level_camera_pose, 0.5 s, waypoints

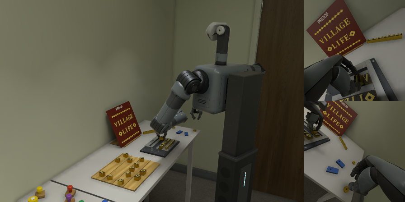R 357 687 2013, -1 100 2, -90 -2 44, 16, tips 17 31 124, 25 63 125, 6 63 125, -13 41 67. L 81 757 1799, 7 100 -1, 98 -7 -20, 11, tips 17 -27 123, 25 -64 125, 6 -45 63, -14 -43 57. Base. Camera 1613, 1 27 96, 100 -2 0
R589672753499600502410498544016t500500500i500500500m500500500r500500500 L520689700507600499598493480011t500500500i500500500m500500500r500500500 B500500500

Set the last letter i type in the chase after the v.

R589672753499600501410498544015r500500498 L520692701505600500598495480000t502491498i499508497
